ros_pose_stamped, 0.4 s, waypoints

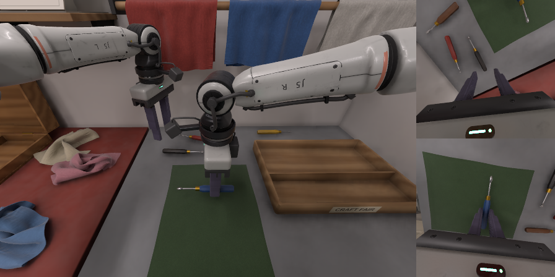R 425 -17 48, 1 0 -100, 100 0 1, 18. L 603 148 107, 3 0 -100, -94 35 -3, 51. Base. Camera 157 0 411, 80 0 -60, 0 -100 0
right_pose: {position: {x: 0.4251, y: -0.0171, z: 0.0482}, orientation: {x: 0.707, y: 0.707, z: 0.002, w: 0.003}}
right_gripper: {position: 0.0175}
left_pose: {position: {x: 0.6035, y: 0.1483, z: 0.1069}, orientation: {x: -0.570, y: 0.821, z: -0.008, w: 0.013}}
left_gripper: {position: 0.0506}
base: {forward: 0.0000, left: 0.0000, turn_left: 0.000}

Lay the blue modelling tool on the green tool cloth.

right_pose: {position: {x: 0.4234, y: -0.0117, z: 0.0235}, orientation: {x: 0.707, y: 0.708, z: 0.003, w: 0.002}}
right_gripper: {position: 0.0138}
left_pose: {position: {x: 0.6118, y: 0.1241, z: 0.0538}, orientation: {x: -0.664, y: 0.747, z: -0.010, w: 0.014}}
left_gripper: {position: 0.0466}
base: {forward: -0.0004, left: 0.0000, turn_left: 0.000}
